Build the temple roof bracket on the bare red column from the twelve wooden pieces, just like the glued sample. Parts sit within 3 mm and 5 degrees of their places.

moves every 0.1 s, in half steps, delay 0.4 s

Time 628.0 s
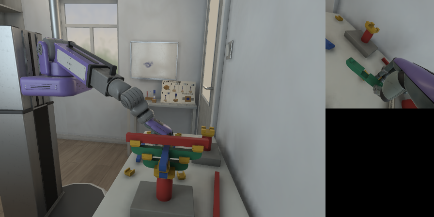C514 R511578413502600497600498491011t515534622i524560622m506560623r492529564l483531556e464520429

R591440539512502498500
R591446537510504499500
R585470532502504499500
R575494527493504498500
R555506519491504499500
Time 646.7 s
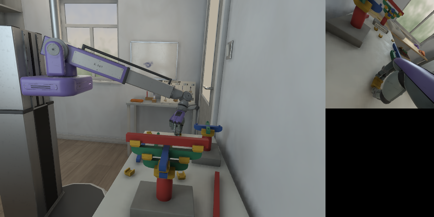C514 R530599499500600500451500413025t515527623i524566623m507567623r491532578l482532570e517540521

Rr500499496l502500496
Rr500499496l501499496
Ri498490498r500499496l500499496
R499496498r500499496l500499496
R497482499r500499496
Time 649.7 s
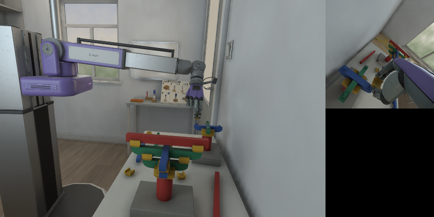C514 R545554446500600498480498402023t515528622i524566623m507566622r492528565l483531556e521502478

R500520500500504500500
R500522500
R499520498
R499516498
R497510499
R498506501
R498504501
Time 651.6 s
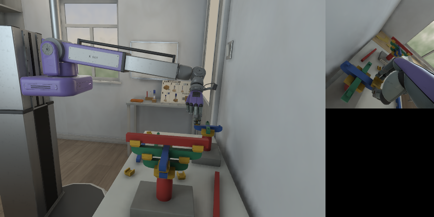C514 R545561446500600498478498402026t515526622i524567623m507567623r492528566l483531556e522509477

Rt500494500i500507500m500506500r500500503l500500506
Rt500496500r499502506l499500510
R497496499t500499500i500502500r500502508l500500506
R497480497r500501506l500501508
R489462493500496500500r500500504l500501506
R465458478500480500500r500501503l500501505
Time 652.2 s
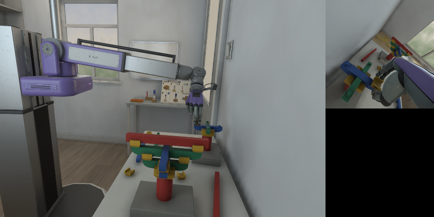C514 R545561446500600498478498402037t515521622i524573623m507573623r492529568l483531559e522509478

R438468460500464500500r500501502
R417500448502454499500l500501502
R406530441502450499500
R403548438500448500500
R403554440500446500500
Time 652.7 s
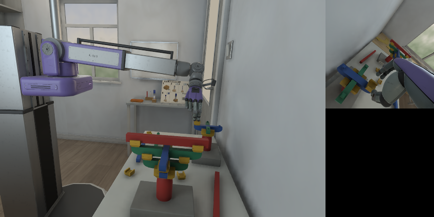C514 R540555443500600498489498401038t515521622i524574623m507574623r492531577l482532569e511502474

R406556441500448500500
R406558441500450500500
R407558439500452500500
R409558438502452499500
R408558441502454499500
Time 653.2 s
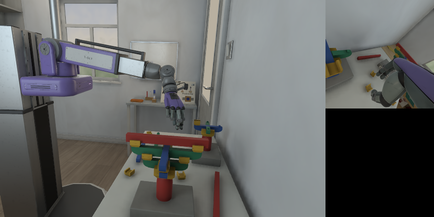C514 R516565427500600499536499407038t515521622i524574623m507574623r492531578l482532570e475511458

R407558445500456500500
R414554447499460503500
R429546452499466503500
R448534465500474500500
R468520479500482500500
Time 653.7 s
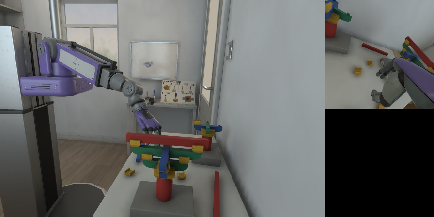C514 R491581411501600501573500431038t515521622i524574623m507574623r492531578l482532570e446524439

R484510491
hold
hold
hold
hold
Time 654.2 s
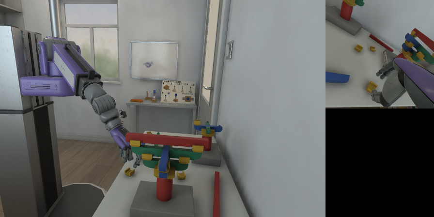C514 R476591402500600500587500452038t515521622i524574623m507574623r492531578l482532570e434530428

hold
R501500502
hold
hold
hold
R499510503
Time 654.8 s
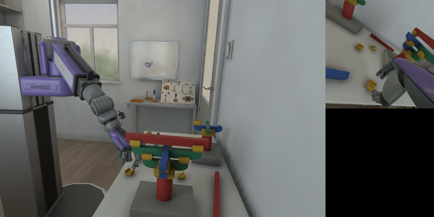C514 R476591402500600500587500452038t515521622i524574623m507574623r492531578l482532570e434530428

R499522504500498500500
R499528503
R498526501t500501500i500495499m500498500
R500522500t500505500i500492499m500495500
R500516500t500508500i500494500m500492500
R500508500t500510500m500495500
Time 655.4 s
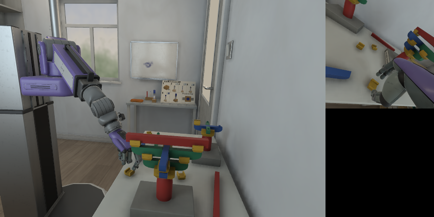C514 R476594402500600500588500452038t515521622i524574623m507574623r492531578l482532570e434534428

R500504500t500503500i500497500m500495500
Ri500498500m500498500
Rt501508497i499494499m499495498r500499497l501500499
Rt502516495i499492498m499493497r500499496l501499496
Rt502518494i499491498m499492497r500499496l502499496
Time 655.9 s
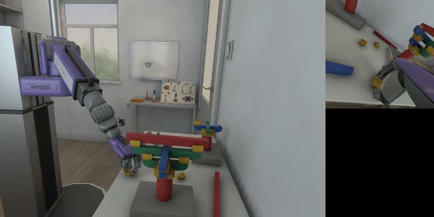C514 R476598402500600500588500452025t515527622i524567623m507568623r492531578l482532570e434537428

Rt502518494i499490498m500491497r500499496l502499496
Rr500499496l501499496
Ri498490498r500499496l501499496
Rr500499496l501499496
R501496502r500499496l501500497
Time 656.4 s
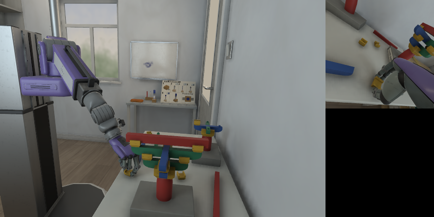C514 R476599402500600500588500452023t515528621i524566623m506566623r492530575l483531566e435537428

R501480502r500499496l500500498
R503458501r500499496l500500498
R522432507500498500500
R544414517500496500500r500500497l500501499
R573420528500494500500
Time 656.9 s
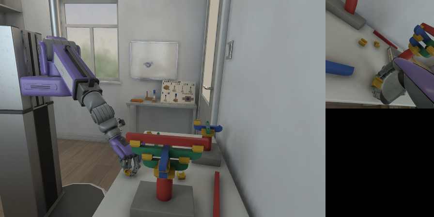C514 R476598402500600500588500452023t515528622i524566623m507566623r492529569l484530560e435536428

R595432537499490498500
R607444540499488498500r499501498l501500499
R609448541499488498500
R609450541501488497500
R612450542501488497500
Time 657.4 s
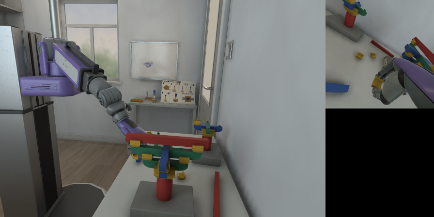C514 R488580407500600500590500456023t515528622i524566623m507566623r492528566l483531557e446520432

R612452542501486497500
R612452544501486496500
R610456543501488496500
R610460543501488497500
R604468538499488498500
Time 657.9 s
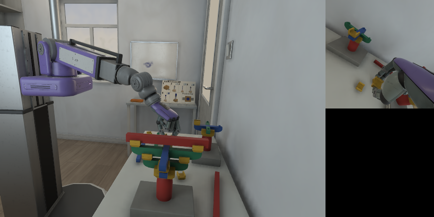C514 R518566418500600499594500466023t515528622i524566623m507566623r492529565l483531556e472510437

R589476533499490496500
R568486525
R542494517501496497500
R520498508
hold
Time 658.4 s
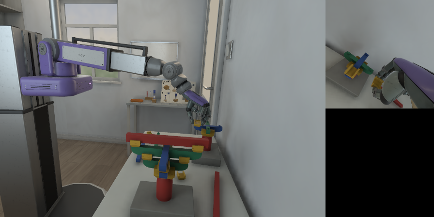C514 R547555429501600499597499477023t515528622i524566623m507566623r492529565l483531556e497502442

hold
hold
hold
hold
hold
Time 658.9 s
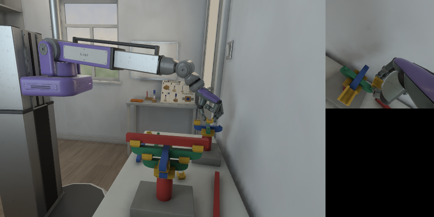C514 R555554432502600499598498479023t515528622i524566623m507566623r492529565l483531556e502502443

R497498499
hold
R497498499
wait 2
R498508501502504499500
R497518499502506499500
R497522499
R500518500
R500514500
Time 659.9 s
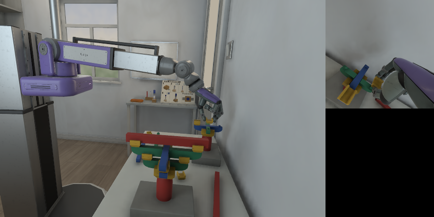C514 R555555432503600500598498478023t515528622i524566623m507566623r492529565l483531556e502503443

R498510501
R498506501t501517494r500500498
R498504501
hold
hold
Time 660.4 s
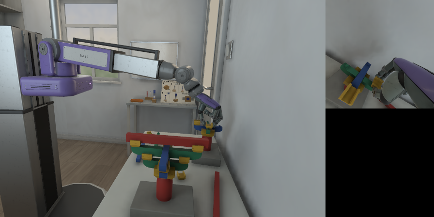C514 R555560432503600500597498477023t515528622i524566623m507566623r492529565l483531556e502507443

hold
R499500498t501509498i500495499m500496499r500500499
R500502500t501500500i500501500m500499500r500500501l500500501
Rt500499500m500501500r499500500l500500501
Rr500500499l501500500
R497498499t500500499i500501500m500501500r500500499l500500499
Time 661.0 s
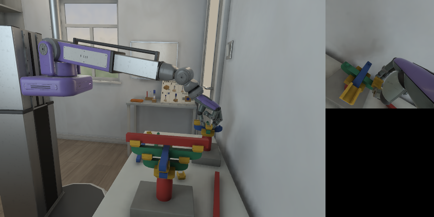C514 R555561432503600500597498477023t514528621i524566623m507566623r492529564l483531556e502508443

Rt500499500i500501500m500501500
Rt500495500i500505500m500505500r500500501l500500501
Rt500494501i500507500m500506500r500501505l500500505
R498498501t500496501i500505500r500501506l500499508
R498496501t501499500l500501507
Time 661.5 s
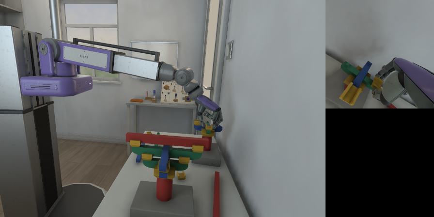C514 R555562431503600500597498477027t514526621i524568623m507568623r492528564l483530556e502509443

R498480501r499502507l500501505
R494462496r499502507l500501503
R479454475494494500500l500501502
R463462453488486502500l500501506
R447504438484480501500r500500501
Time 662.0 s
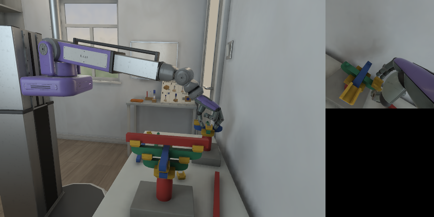C514 R555560432503600500597497477038t515521622i524574623m507574623r492530572l482531564e502507443

R437550433480478503500r500500501l500501504
R434580436480478503500
R438588441482480504500
R439592445484480503500
R443590450486482503500
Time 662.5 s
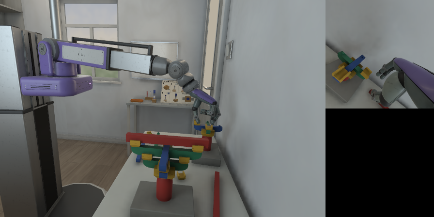C514 R544558419502599489599497490038t515521622i524574623m507574623r491531578l482532570e493506434

R447582455486486503500
R453570461488488502500
R466550474492490503500
R479532482494494502500
R489516491
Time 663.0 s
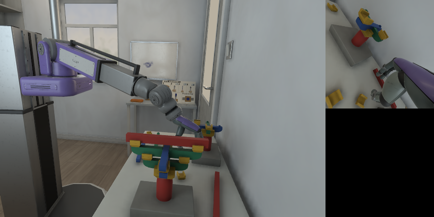C514 R529583404503597475600499508038t515521622i524574623m507574623r491531579l482532570e480526424

hold
hold
hold
hold
hold
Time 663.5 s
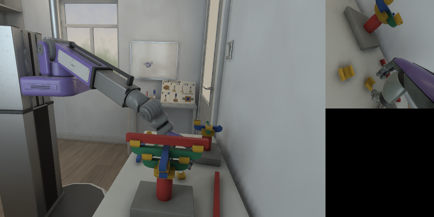C514 R524591399503596471599500513038t515521622i524574623m507574623r491531579l482532570e475533420

R501498502
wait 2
R500498500
hold
R500500500
R500510500
R500522500
R500526500501500497500
R500526500t500501500i500496500m500497500
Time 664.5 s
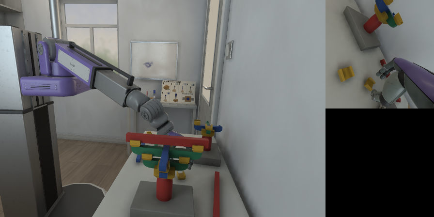C514 R524591400503596471599501513038t515521622i524574623m507574623r491531579l482532570e476533421

R498520501500500500500t500505500i500493500m500494500
R498514501t500508500i500492500m500491500
R500508500t500510500i500492499m500494499
R500504500t500504500m500494499
R498502501t501505498i499495499m499497499r500500498
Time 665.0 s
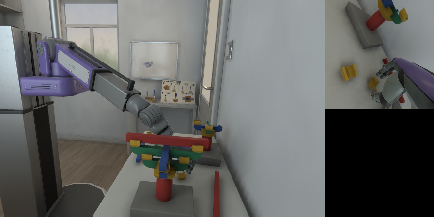C514 R524597399504596471599500513035t515522622i524572623m507573623r491531579l482532570e476539420

Rt502512496i499493499m499494498r500499496l501499497
Rt502519493i499490498m499492497l501499496
Rt502518494i499490498r500499496l502499496
Rt502518494i498489498m500491497r500499496l502500496
Rr500499496l501500496
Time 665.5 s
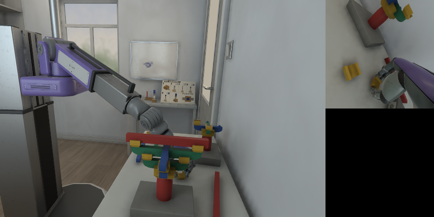C514 R524599400504596471599500513024t515526622i524565623m506566623r491532578l482532570e476540420

Rr500499496l501499496
Rr500499496l500499496
R500498500r500499496
R500482500r500499496l500500498
R500460500500498500500r500499496l501501498
R507430508500490500500
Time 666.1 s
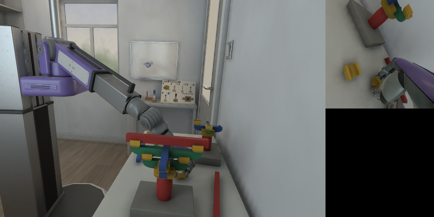C514 R524599400504596471599500513023t515527622i523564623m507565623r492529571l484530562e476540420

R518406517500480500500r500500496l500501499
R535400528500468500500
R548404534499456498500
R558406539501448497500
R561414543504448499500
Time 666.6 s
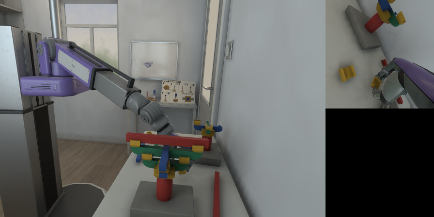C514 R526588401505596471598500518023t515527622i523564623m507565623r492528567l484531557e477528420

R565418548504446499500
R566426549501446497500
R567436555501446497500
R570450563504448499500
R570472569504448499500
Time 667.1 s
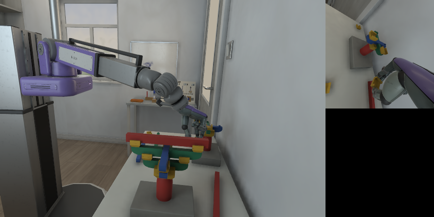C514 R540563411517596477582499557023t515527622i523564623m507565623r492528565l483531557e492509417

R568492576502448499500
R559504573502452499500
R549512562502460499500
R533514546502470499500
R521512531502482499500
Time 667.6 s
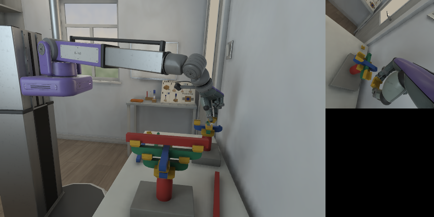C514 R559551428527596489546498589023t515527622i523564623m507565623r492528565l483531557e516500420

R510506516500492500500
R501500504
hold
R497498499502500499500
hold
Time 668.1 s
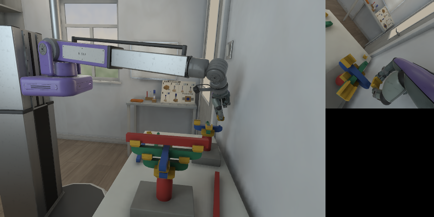C514 R569554441529596497519497598023t515527622i523564623m507565623r492528565l483531557e530503425

hold
hold
hold
hold
R496496499
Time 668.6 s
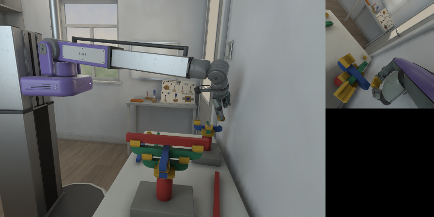C514 R569554441529596498518497598023t515527622i523564623m507565623r492528565l483531557e530504424

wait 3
R499508503499504498500t504519494i499490498m499492498r500501498
R497520503499508498500
R497524503500506500500
R498520501
R498514501
R498510501
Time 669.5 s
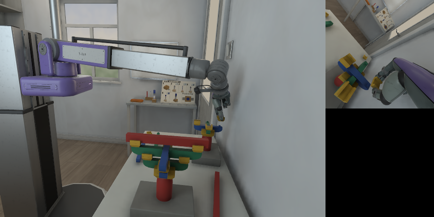C514 R569555442530596497520497598023t515527622i524564623m506565623r492529565l483531557e529505425

R498506501
R497502499
Rt501519494m500493497
hold
R498498501
